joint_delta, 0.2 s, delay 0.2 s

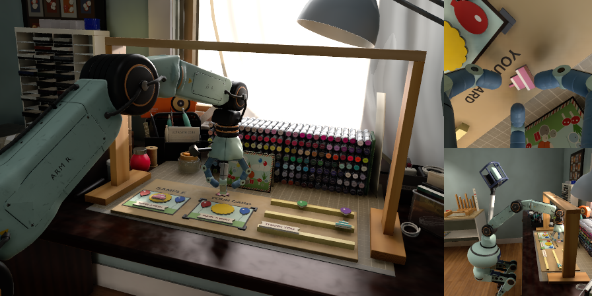R joints 15 34 57 4 76 -29, 613 -153 27, 0 0 -100, 97 23 0, 41, tips 0 -28 133, 25 14 133, -25 14 133. Torso joints 23. Base. Camera -275 -432 408, 91 30 -28, 32 -95 4

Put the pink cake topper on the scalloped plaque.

R498505496497498515499t500500500i500500500m500501500 B500500500
